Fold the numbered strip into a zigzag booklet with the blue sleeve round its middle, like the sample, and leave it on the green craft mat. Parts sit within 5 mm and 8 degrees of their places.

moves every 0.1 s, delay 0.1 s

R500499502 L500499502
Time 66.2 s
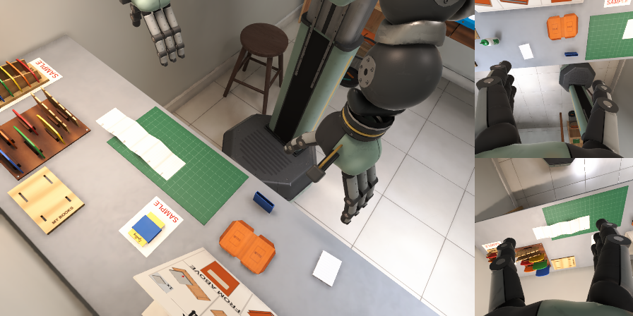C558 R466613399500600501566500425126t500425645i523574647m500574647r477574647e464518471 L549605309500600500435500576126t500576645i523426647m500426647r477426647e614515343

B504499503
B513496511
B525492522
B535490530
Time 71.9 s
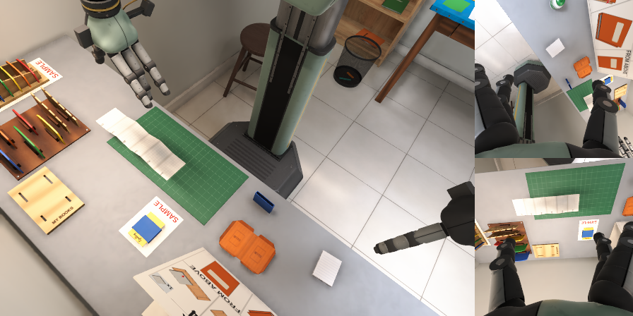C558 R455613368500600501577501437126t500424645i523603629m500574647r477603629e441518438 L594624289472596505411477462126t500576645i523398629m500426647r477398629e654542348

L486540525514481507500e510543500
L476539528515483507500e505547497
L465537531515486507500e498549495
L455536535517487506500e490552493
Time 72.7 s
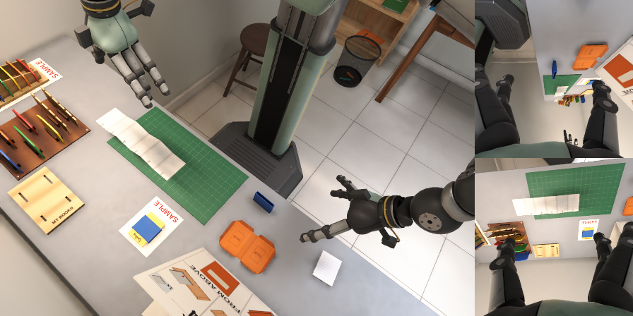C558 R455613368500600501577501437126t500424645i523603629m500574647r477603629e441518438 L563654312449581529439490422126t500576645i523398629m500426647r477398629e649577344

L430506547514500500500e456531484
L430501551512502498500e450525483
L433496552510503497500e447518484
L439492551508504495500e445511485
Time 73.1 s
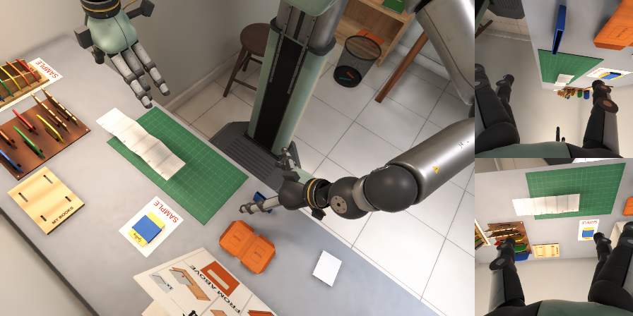C558 R454613368500600501577501437126t500424645i523603629m500574647r477603629e441518438 L527658334449572547439509421126t500576645i523398629m500426647r477398629e625593335

L444490552506506494500e442503485
L451489551503506493500e441497487
L458488549500506492500e442492490
L464488548498506491500e441487493
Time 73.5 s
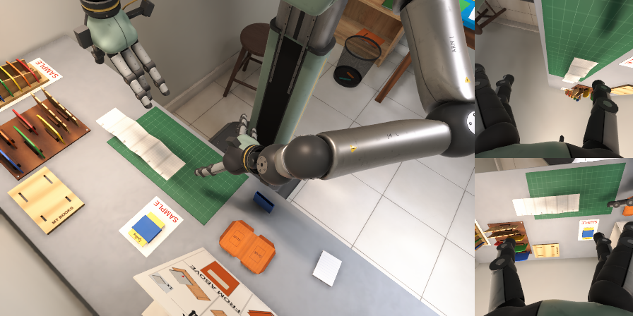C558 R454613368500600501577501437126t500424645i523603629m500574647r477603629e441518438 L503654356460572557435521427126t500576645i523398629m500426647r477398629e600592328

L470490543496506491500e443480495
L477492538494506491500e447475498
L483494533492505491500e449473501
L488496527490504491500e454471504
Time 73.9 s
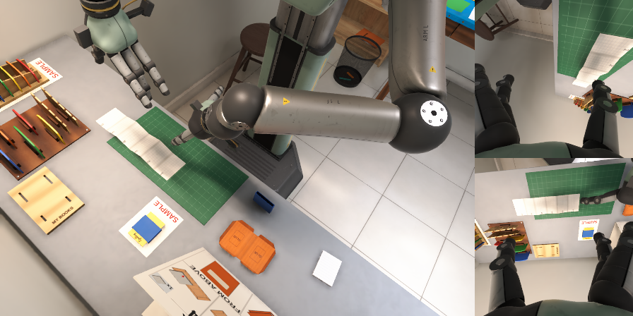C558 R454613368500600501577501437126t500424645i523603629m500574647r477603629e441518438 L490650373477580555432527432126t500576645i523398629m500426647r477398629e577582326

L491497521489503491500e456470507
L494498516488502492500e461470509
L496500511487501493500e464470511
L498500506487500494500e468471512
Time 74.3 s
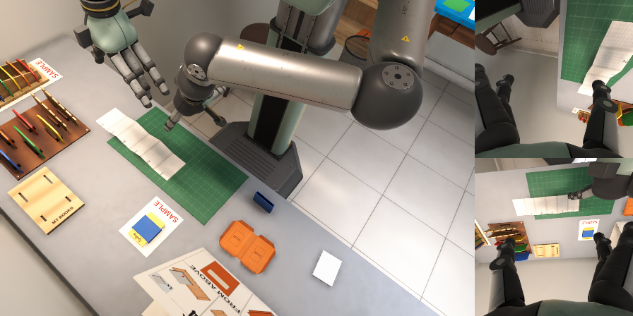C558 R454613368500600501577501437126t500424645i523603629m500574647r477603629e441518438 L486650381490591541433524430126t500576645i523398629m500426647r477398629e560569329

L500500502487500495500e471471512
L501500498488500496500e477474512
L501500496489499496500e480478512
L500499495489499497500e481480513
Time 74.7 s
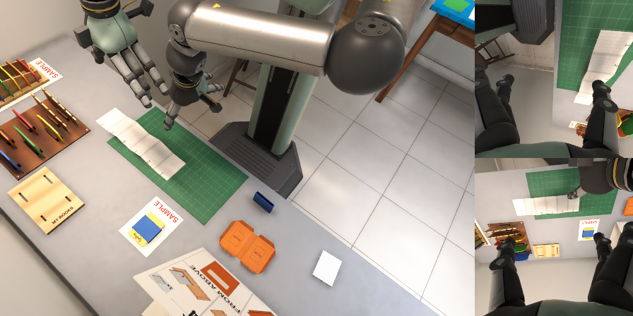C558 R454613368500600501577501437126t500424645i523603629m500574647r477603629e441518438 L486650380498597523435516426126t500576645i523398629m500426647r477398629e549557334

L501499495490499498500e485482511
L501498494492499498500e486483512
L502500494493499498500e489487510
L501498495494499499500e492490508
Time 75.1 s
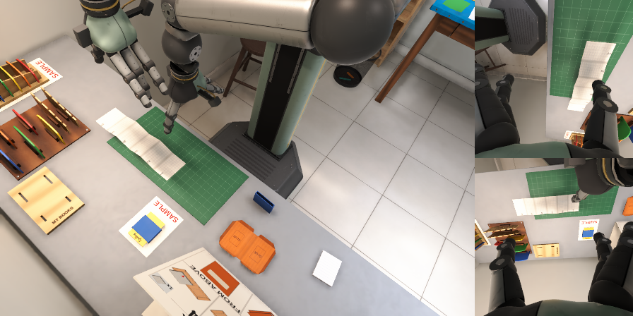C558 R454613368500600501577501437126t500424645i523603629m500574647r477603629e441518438 L486651377502599510437509423126t500576645i523398629m500426647r477398629e543550338

L501498497496499500500
L501499498498500500500
hold
hold
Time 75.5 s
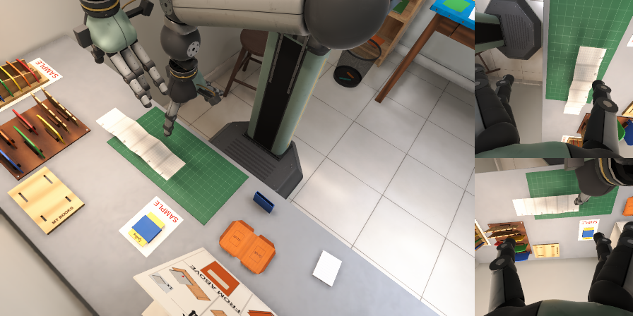C558 R454613368500600501577500437126t500424645i523603629m500574647r477603629e441518438 L486650376503600505437505422126t500576645i523398629m500426647r477398629e542548339

L501499501
hold
L502499502
L502498502
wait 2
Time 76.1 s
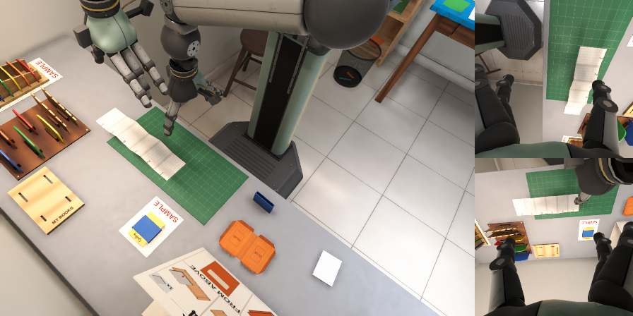C558 R454613368500600501577500437126t500424645i523603629m500574647r477603629e441518438 L486650376503600505437505422126t500576645i523398629m500426647r477398629e542548339

hold
R500503501500493501500t500503500m500497500 L501501500t500497500m500503500
R499507503500484501500t500507500m500494500 L501502500t500493500m500507500
R497511505500476501500t500510500m500491500 L501504501t500490500m500510500
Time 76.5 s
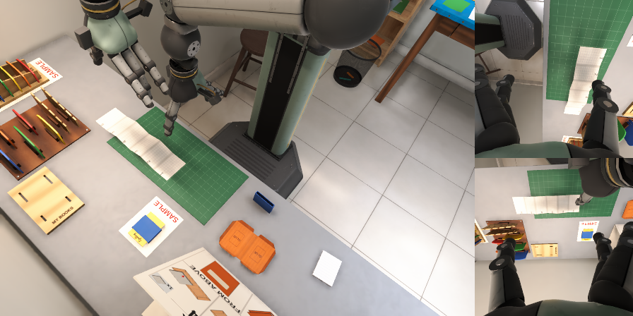C558 R454614368499600501584501446126t500427645i523603629m500571647r477603629e441519438 L486651376503600505437506422126t500573645i523398629m500429647r477398629e542549339

R494514506500469502500t500511500m500490500 L501505501t500491500
R493516507500467502500t500510500m500489500e500499499 L501506501t500493502i500502501m500512503r500502501
R494516507500467502500t500508500m500489500 L501506500t500503500i500499500m500500499r500499500
R494516507500466502500t500506499m500489499 L501506500t500501499m500502499
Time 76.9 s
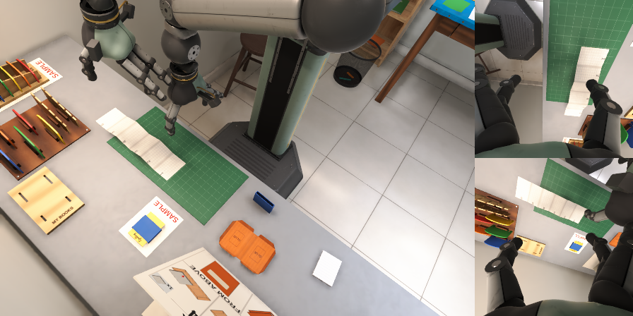C558 R450621370497600500600503491101t500439646i523604628m500558647r477603629e440518439 L486653377503600504437505423107t500565646i523399630m500440648r477399630e541550340

R494518510500465502500t500505499m500490499e491511504 L501505497t500499499
R493516507498465502500t500506500m500496500e488513506 L501505499t500496499
R493516507498465502500t500507500m500496500e487516507 L501506500t500493501i500501501m500511502r500501501
R493516507499466502500t500504500e489513507 L501506501500500500500t500498499i500499500m500499500r500499500
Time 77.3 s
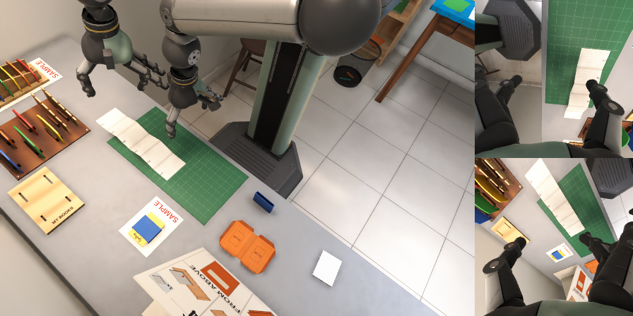C558 R447629373495600496590506542088t500445645i523603629m500550646r477603629e436523442 L486656376503600505437505422105t500563645i523398629m500441647r477398629e541552339

R493516507499466502500t500504501i500497502m500485500r500498502e489514507 L501506501m500498500
R494516507499467501500t500498500i500499500m500499500r500500499e489515507 L501505501t500501499m500495499
R494516507498467501500t500501499e488517510 L502505501
R493516507498466501500t500503499i500502499m500504500e488517511 L502505500
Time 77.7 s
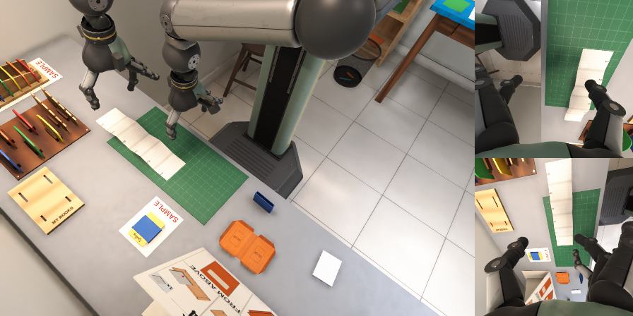C558 R443637376497600492558508581081t500446645i523601630m500544647r477601631e430529446 L486659376503600505437505422105t500563645i523398630m500439647r477398630e541554340

R493515506498466501500t500505499i500501500m500503500r500502498e490514509 L501506500
R493516506498465501500i500501500r500502498e489518510 L501506500
R493516506498466501500t500502500e491516509 L501505500
R493516507498466500500e492517508 L501505500
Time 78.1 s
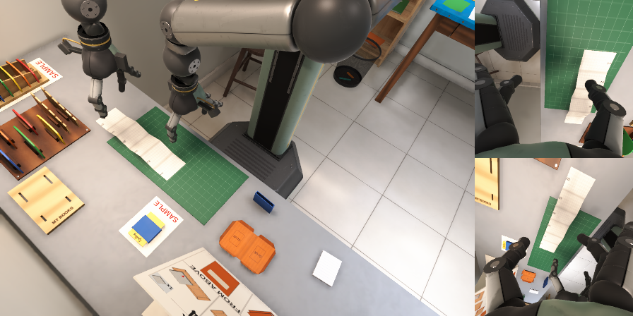C558 R440644378501599489509511599079t500450645i523603629m500547647r477598633e426535450 L486662376503600505437506422105t500563645i523399630m500439647r477399630e540555340

R493515507498466500500e493516507 L502505500
R493516506498466500500r500503498e494517505 L502506501
R493517506499467500500e494520504 L501506501
R493518506499466500500r500504496e494523503 L501506500
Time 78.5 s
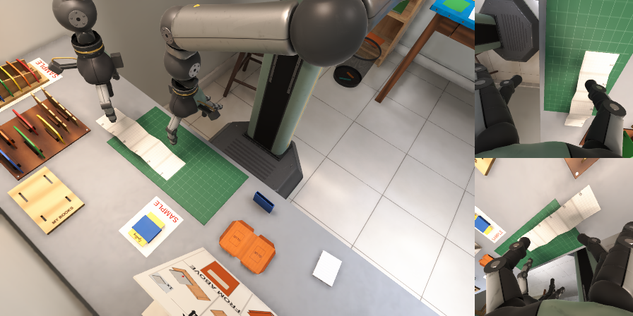C558 R436652381508599489459514590079t500451645i523603629m500547647r477599632e422543454 L486665376503600505437505422105t500563645i523399630m500439647r477399630e540557340

R493521506498468500500r500503497 L501505500
R495527505498474500500 L502505500
R497529503499482500500e499524494 L502504500
R500523501500491500500 L501502500
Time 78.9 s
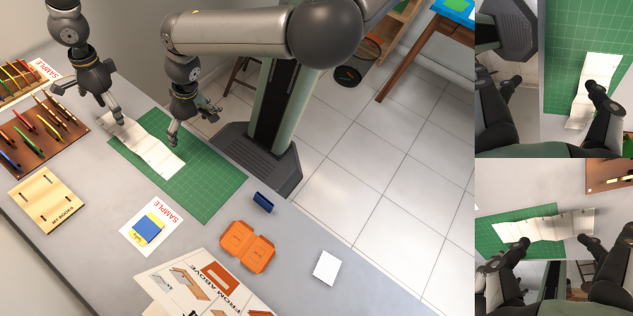C558 R433663382513599491428516568079t500451645i523603629m500547647r477602629e421551453 L486667376503600505437505422105t500563645i523399630m500439647r477399630e539559340

R501515501 L501501500
R502505500
R502501501
hold
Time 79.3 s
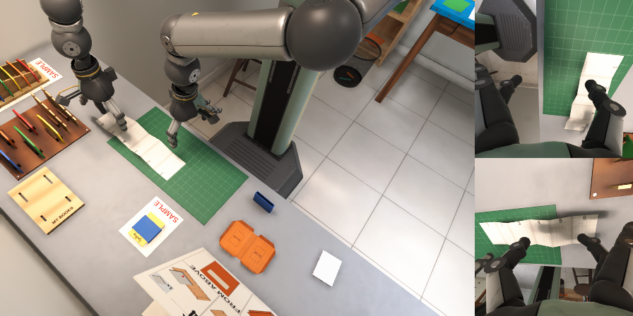C558 R433667383514599492427516566079t500451645i523603629m500547647r477602629e421555452 L486668376503600505437505422105t500563645i523399630m500439647r477399630e539559340

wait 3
R502498500
L502500499
R502498500
hold
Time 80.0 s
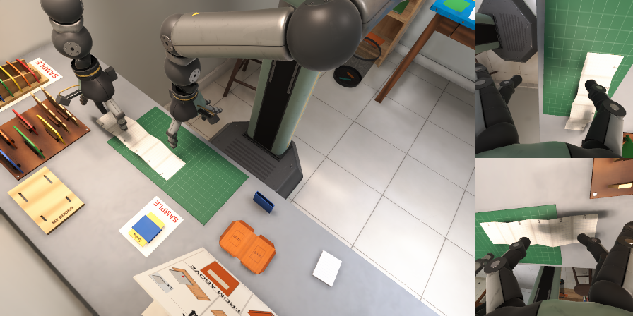C558 R434667383513599492427516566079t500451645i523603629m500547647r477602629e421554452 L486668375503600505437505422105t500563645i523399630m500439647r477399630e539559340

hold
R498506499 L501505497
R495514498500501500500 L500511494
R496521498 L500517495500501500500
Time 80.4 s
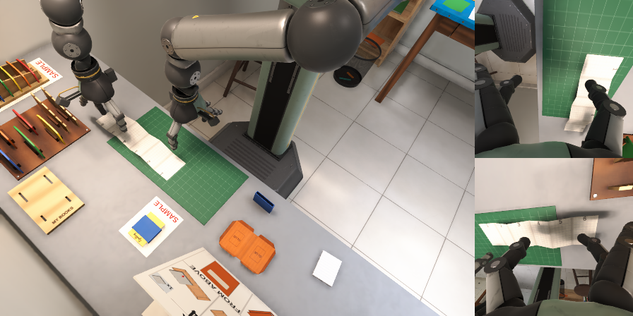C558 R432670382514599492427516567079t500451645i523603629m500547647r477602629e422557451 L486670374503600505437505422105t500563645i523399630m500439647r477399630e539561340

R498523498 L500519497
R500518499 L501515499
R501510500 L502509501
R501503500499500501500 L502504501
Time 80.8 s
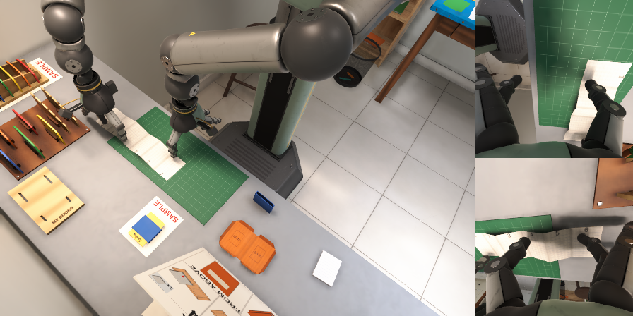C558 R431678381514599492427516567079t500451645i523603629m500547647r477602629e423562449 L486677373503600505436506423105t500563645i523399630m500439647r477399630e539565341

hold
hold
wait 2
R501500500 L501500500
R501501501 L501501500
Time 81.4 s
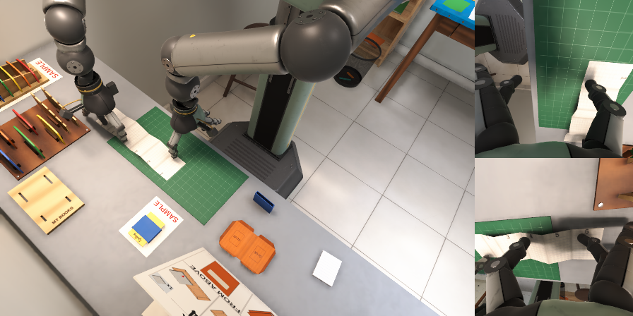C558 R431679381513599491427516567079t500451645i523603629m500547647r477602629e423562449 L486678373503600505437505423105t500563645i523399630m500439647r477399630e539566341

R502502501
R502501500 L501501500
R502501500 L501502500
L502502500
